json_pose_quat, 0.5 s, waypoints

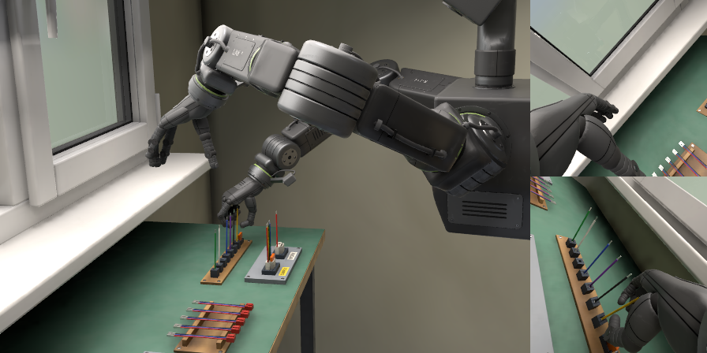R 599 -106 51, 10 8 -99, 70 70 13, 8, tips 14 24 90, 15 54 92, 6 36 62, -8 34 55, -18 33 50. L 509 253 293, 0 0 -100, -100 0 0, 81, tips 13 10 103, 18 -89 104, 3 -90 105, -11 -90 102, -24 -88 86. Base. Camera -51 1232 546, 38 -89 -24, -92 -39 -3
{"right": {"position": [0.599, -0.106, 0.051], "rotation": [0.031, 0.384, 0.921, 0.059], "gripper": 0.008, "thumb": [0.014, 0.024, 0.090], "index": [0.015, 0.054, 0.092], "middle": [0.006, 0.036, 0.062], "ring": [-0.008, 0.034, 0.055], "little": [-0.018, 0.033, 0.050]}, "left": {"position": [0.509, 0.253, 0.293], "rotation": [0.001, 0.707, -0.707, 0.000], "gripper": 0.081, "thumb": [0.013, 0.010, 0.103], "index": [0.018, -0.089, 0.104], "middle": [0.003, -0.090, 0.105], "ring": [-0.011, -0.090, 0.102], "little": [-0.024, -0.088, 0.086]}, "base": [0.000, 0.000, 0.000]}

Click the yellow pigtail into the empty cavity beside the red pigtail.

{"right": {"rotation": [0.033, 0.380, 0.923, 0.055], "gripper": 0.000, "thumb": [0.014, 0.029, 0.090], "index": [0.016, 0.046, 0.092]}}
